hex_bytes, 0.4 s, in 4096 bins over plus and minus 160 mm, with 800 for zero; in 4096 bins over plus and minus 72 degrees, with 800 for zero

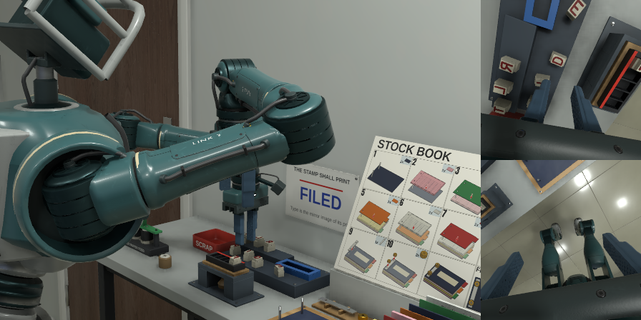R -6 347 1264, 0 100 0, 35 0 -94, 110. L 15 552 1609, 0 100 0, -67 0 -75, 30. Base. Camera 651, 0 22 97, 100 -1 0

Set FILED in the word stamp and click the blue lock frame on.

80080080080080080000073A6A391E7FD8027C6BA4800800800
